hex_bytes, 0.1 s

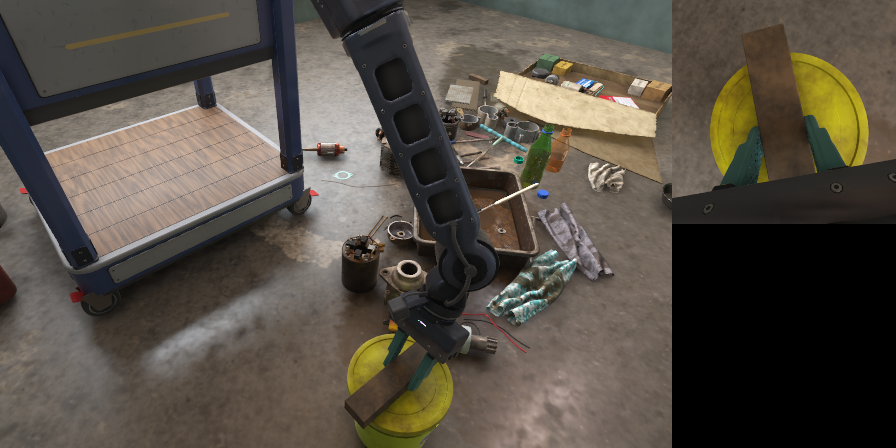R 111 636 361, -34 89 -30, -65 0 76, 43. Camera 809, 0 66 75, 100 0 0

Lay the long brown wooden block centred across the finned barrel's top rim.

8197FE7C6800800800B1F
